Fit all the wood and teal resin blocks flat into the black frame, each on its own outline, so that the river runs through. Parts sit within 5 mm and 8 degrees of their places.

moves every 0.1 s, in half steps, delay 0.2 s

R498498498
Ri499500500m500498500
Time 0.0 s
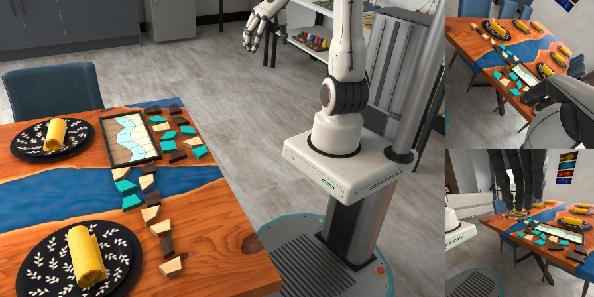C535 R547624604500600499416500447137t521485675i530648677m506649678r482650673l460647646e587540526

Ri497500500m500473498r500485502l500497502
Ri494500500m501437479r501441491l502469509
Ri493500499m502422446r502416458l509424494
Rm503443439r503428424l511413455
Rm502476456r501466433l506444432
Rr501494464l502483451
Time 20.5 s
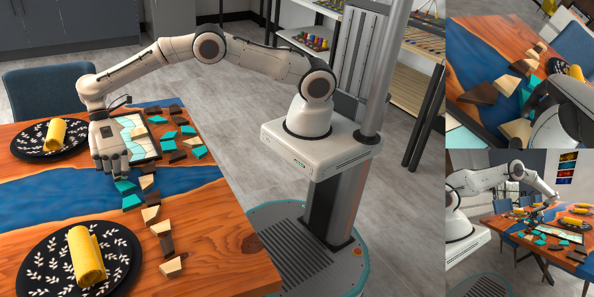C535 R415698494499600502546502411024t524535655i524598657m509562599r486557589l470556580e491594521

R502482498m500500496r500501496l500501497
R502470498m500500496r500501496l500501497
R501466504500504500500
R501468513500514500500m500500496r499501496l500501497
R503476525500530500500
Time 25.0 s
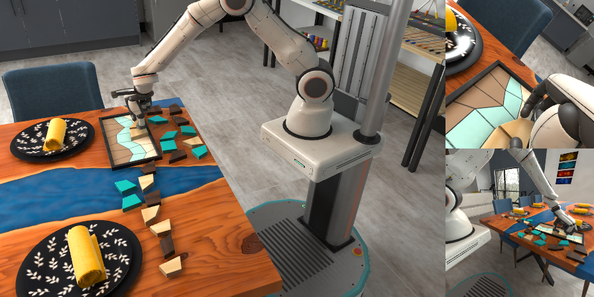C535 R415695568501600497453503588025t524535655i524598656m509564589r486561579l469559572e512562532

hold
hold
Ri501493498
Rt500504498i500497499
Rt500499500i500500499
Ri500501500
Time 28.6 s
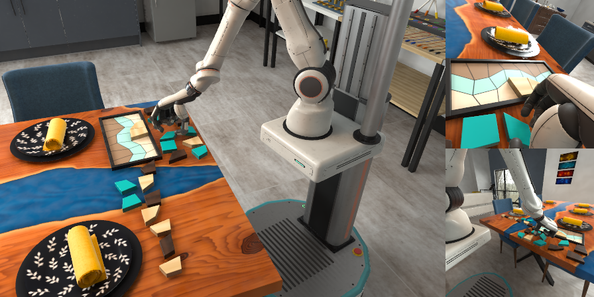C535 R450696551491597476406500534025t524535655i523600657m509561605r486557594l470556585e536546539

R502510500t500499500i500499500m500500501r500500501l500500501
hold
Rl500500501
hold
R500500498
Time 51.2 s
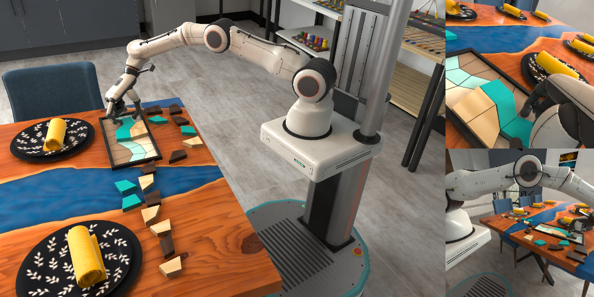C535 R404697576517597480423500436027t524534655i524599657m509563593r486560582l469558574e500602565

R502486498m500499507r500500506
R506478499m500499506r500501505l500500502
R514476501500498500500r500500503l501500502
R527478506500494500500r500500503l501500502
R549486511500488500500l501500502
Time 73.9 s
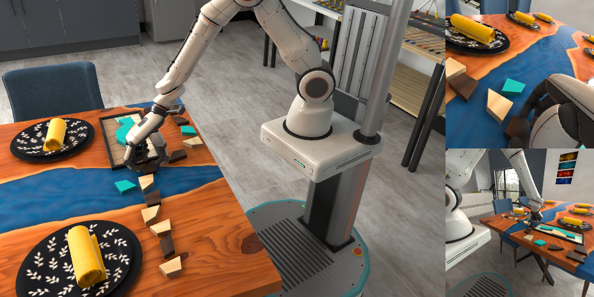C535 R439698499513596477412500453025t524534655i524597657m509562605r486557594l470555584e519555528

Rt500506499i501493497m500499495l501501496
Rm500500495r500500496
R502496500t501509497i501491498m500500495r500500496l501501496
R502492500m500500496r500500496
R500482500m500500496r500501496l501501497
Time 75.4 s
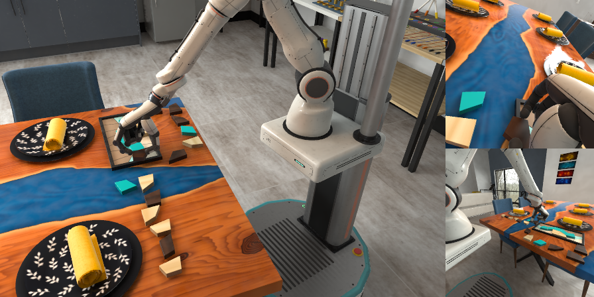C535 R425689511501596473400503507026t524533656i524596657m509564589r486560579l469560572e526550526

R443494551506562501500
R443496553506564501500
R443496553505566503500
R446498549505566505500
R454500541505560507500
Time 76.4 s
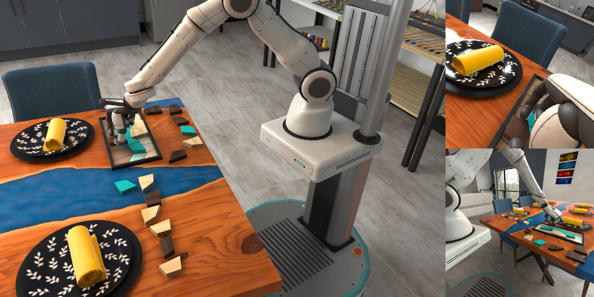C535 R400691534478597487453501588026t524533656i524596657m509564589r486560579l469560572e512561519

hold
hold
hold
R500500502
R500502502
R502506502
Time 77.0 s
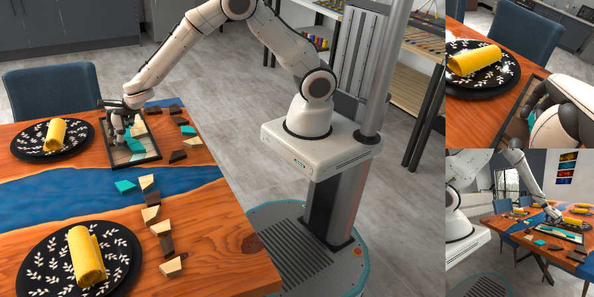C535 R400692535478597488453500588026t524533656i524596657m509564589r486560579l469560572e511562519

R502506500
R504506501
R504504501
R506502501
R504502501
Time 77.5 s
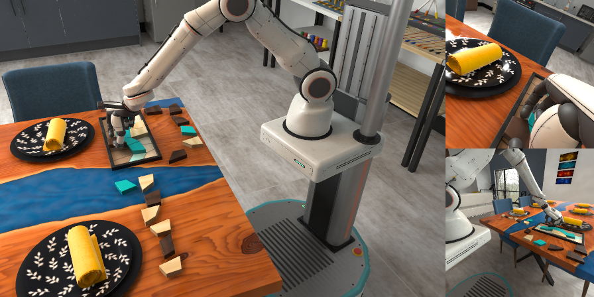C535 R400694535478597488453500588026t524533656i524596657m509564589r486560579l469560572e511563519

R502502500
R502504500
R502506500
R502508500
R502506500
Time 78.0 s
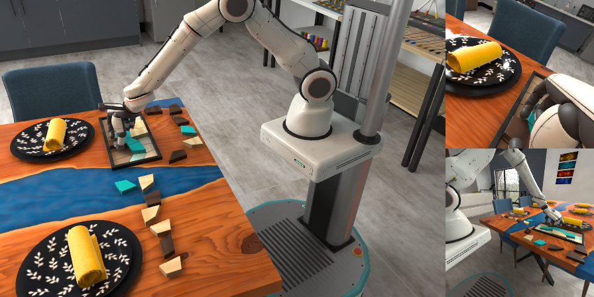C535 R400695535478597488453500588026t524533656i524596657m509564589r486560579l469560572e510563519

R502502500
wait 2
Rt500508497i501492497r500501500
Rt500503499i501497499
Rt500499500i500501500r500499500
Rr500499500
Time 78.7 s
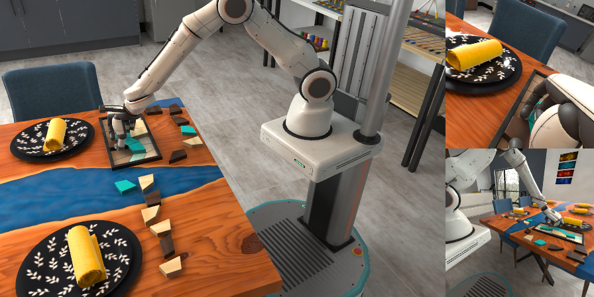C535 R400697535478597488453500588026t524533655i524596657m509564589r486560579l469560572e509564519

Rt500498500i500502500
Rt499496502i499505500m500499504r500499502l500499502
Rt499499499m500498509r500498508l501497507
Rt500500499m500497511r500499507l500498505
Ri500500499m500499510r500499505l501498508
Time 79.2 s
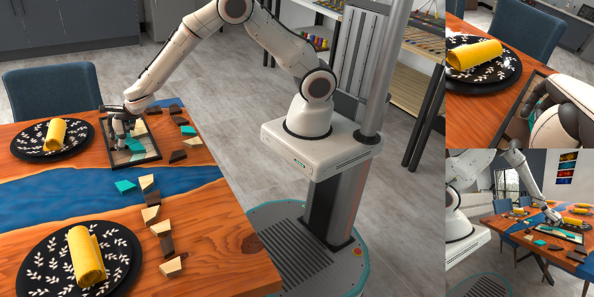C535 R400697535478597488453500588030t523530656i523601657m509563593r486558582l469558574e509564519

R502490500m500500507r500500503l501499506
R504480499500498500500r500500503l501499506
R508476492500494500500m500500502r500500503
R515478481500490500500m500500501r499500503
R525482461499478496500m500500501r499500503
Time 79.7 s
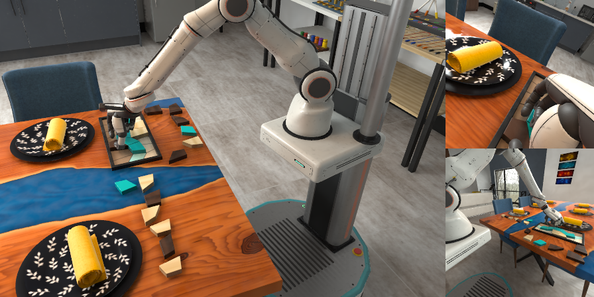C535 R401693534478597487450500587029t523531655i523601656m509562604r486558590l470556584e511562519

R538486441497466493500r500500503
R550490423495456493500
R558492408494450490500
R560494405494446492500
R561496403495444495500
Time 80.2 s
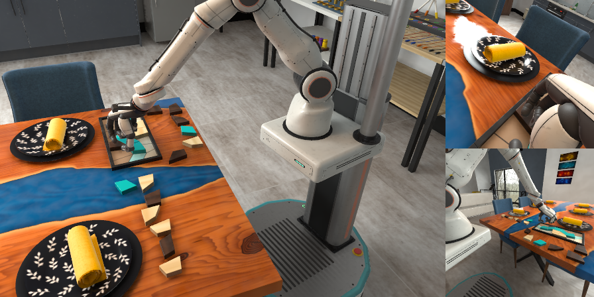C535 R412691517489597480426505567029t523531655i523601656m509562605r486558593l470556584e520554518

R565500402495442497500
R563502403496442499500
R565504402495442503500
R566506400495444505500
R568510400497448505500
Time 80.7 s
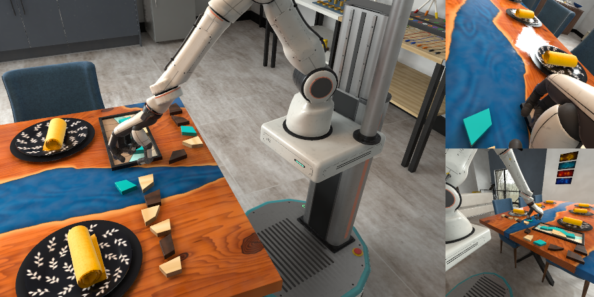C535 R428690491502597476402507520029t523531655i523601656m509562605r486558593l470556584e528548515

R568512400496452507500
R561512409494458507500
R553514422495466505500
R539518443495476503500
R527520463498486502500
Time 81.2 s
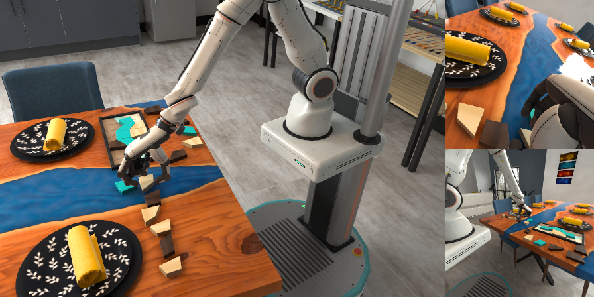C535 R444692466506597476402501479029t523531655i523601656m509562605r486558593l470556584e531547510

R514514483498494500500
hold
R502500500
hold
hold
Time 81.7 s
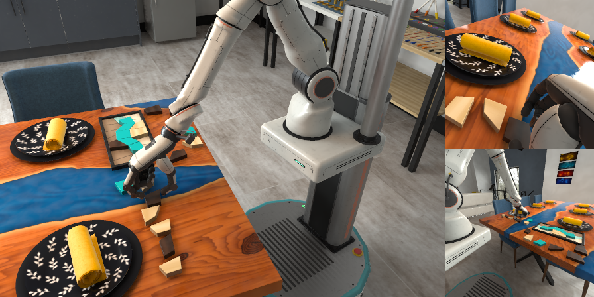C535 R448695461507597476404500472029t523531655i523601656m509562605r486558593l470556584e530549508

R500502502
R499506506
R501506506
R502504502
R502506500
R500508500
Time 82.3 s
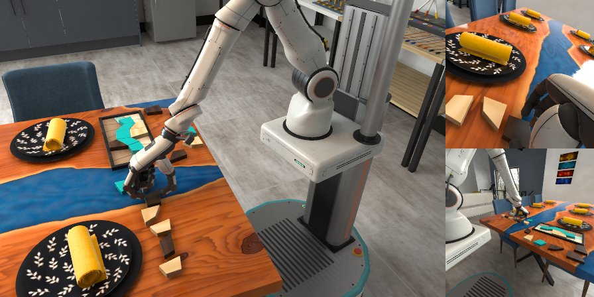C535 R448696462507597475404500473029t523531655i523601656m509562605r486558593l470556584e528549508

R500506500
hold
hold
hold
Rt501508500i501496500
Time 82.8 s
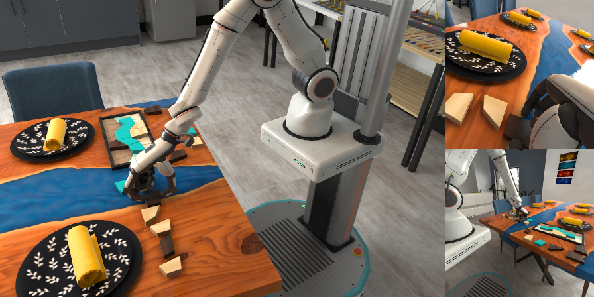C535 R448698461507597475404500472029t523531655i523601656m509562605r486558593l470556584e527550508

Ri501495500
hold
Rt500499500i500499500
R502500502t499502498i500496498m500500499r500500499l500500499
Rt500505498i501494498m500500495r500500496l501500496
R502498500t500508497i501493497
R502492500m500500495r500500496l501501496
R502484500i501492498m500500495r500500496l501501496
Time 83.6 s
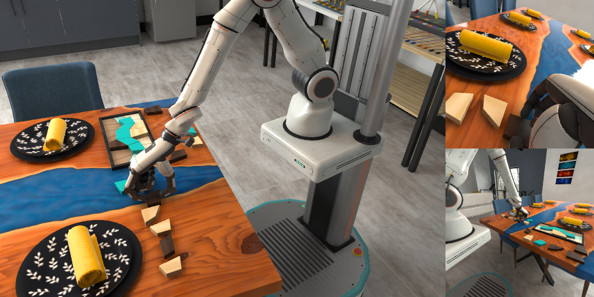C535 R448698462507597475404500473023t524536655i524598656m509562602r486558591l470556582e527550508

R502474502r500500496
R499466506498502500500m500500496r499501496l500501497
R492468517498506500500i501492497m500500496r499501496l500501497
R484476533500512500500
R470484559500520500500m500500496r500501496l500501497
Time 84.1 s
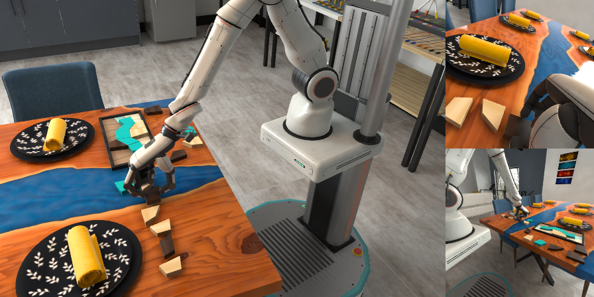C535 R447692463507596475403500474023t524536655i524598657m509562595r486558584l470558576e532547510

R459488583500526498500
R448492601501532496500m500501497r500502497l500501498
R443494608501536496500
R442494610500538498500m500502498r499502499
R440494613502538498500
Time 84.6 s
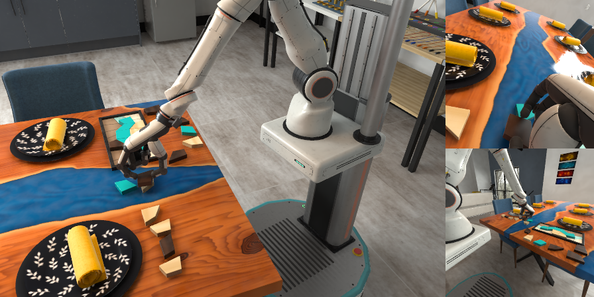C535 R437689482503596473400502496023t524536655i524598657m509562590r486559580l469559573e530547516

R439494615502538498500
R440492613502540498500
R440492613502542498500
R437490615502542498500
R438490613504542501500
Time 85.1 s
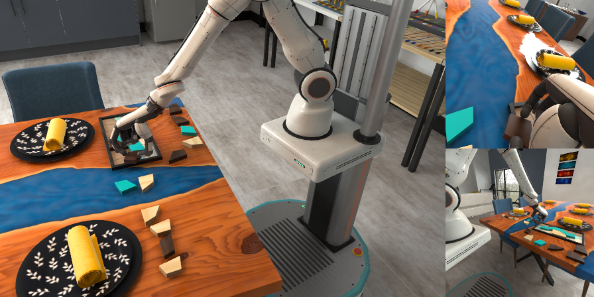C535 R419690515495596474407505536024t524536655i524598657m509564589r485560580l469559573e524551523

R435488615504544501500
R436490611504544501500
R438492609505544503500
R440494610505546503500
R440496610505546503500
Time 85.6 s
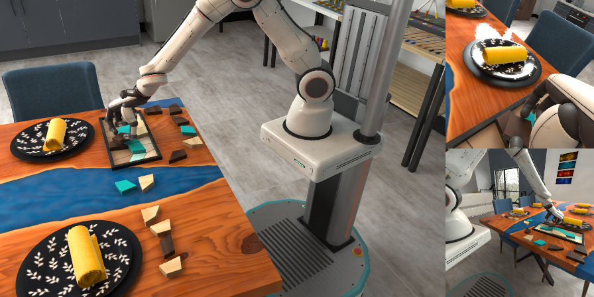C535 R402689545486597478428505569024t524536655i524598657m509564589r485560580l469559573e515558530

R441498608505546503500
R444500602507546506500
R449500591507540506500
R459502575505532505500
R473506549503522503500
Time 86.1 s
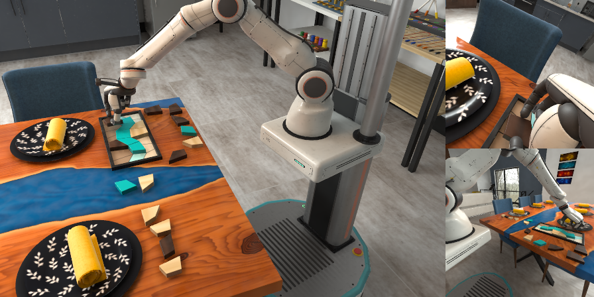C535 R386690574477597489462502592024t524536655i524598657m509564589r485560580l469559573e504572536

R486508528502514500500
R494504509
R500500500502502502500
hold
R500496498502500500500
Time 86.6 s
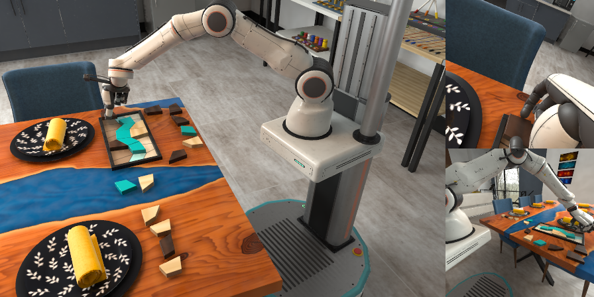C535 R381692582476597492472501596024t524536655i524598657m509564589r485560580l469559573e500579538

hold
hold
R504498499
R506500501
R506502501
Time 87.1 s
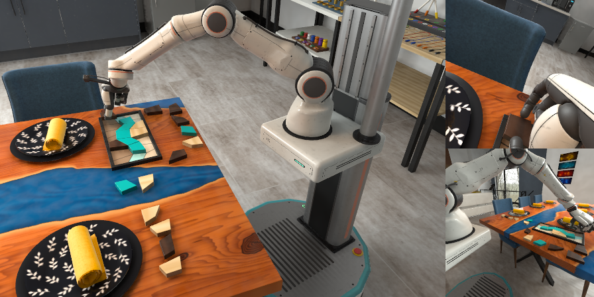C535 R381692582475597493472500596024t524536655i524598657m509564589r485560580l469559573e499579538

R504504501
R502506498
R504506501
R504504501
R504502501
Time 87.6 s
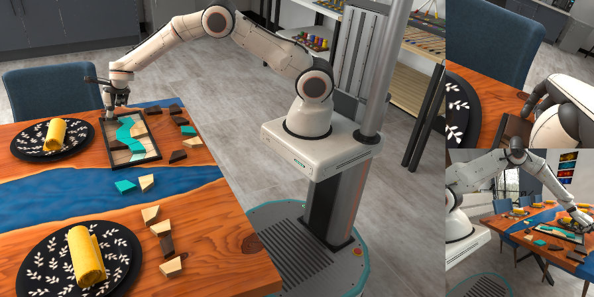C535 R382693582475597493472500596024t524536655i524598657m509564589r485560580l469559573e499580538

R504502499
R504502499500502500500
R502504500
R500506500
R500506500
